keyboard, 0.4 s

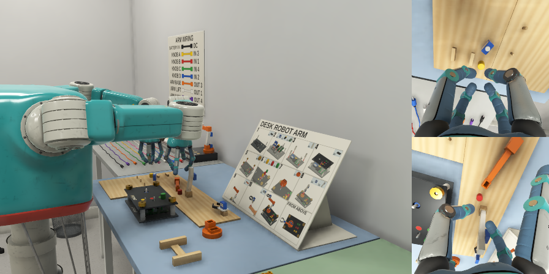R -91 353 1291, 0 100 1, 100 0 -9, 29, tips 0 -21 123, 94 0 110, 0 21 123, -92 0 112. L -219 378 1497, 0 100 1, -7 1 -100, 23, tips 0 18 123, 18 0 123, 0 -18 123, -18 0 123. Base. Camera 450, 0 19 98, 100 1 0

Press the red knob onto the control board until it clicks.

R> a1 f21 w2 L> a1 w5 x1
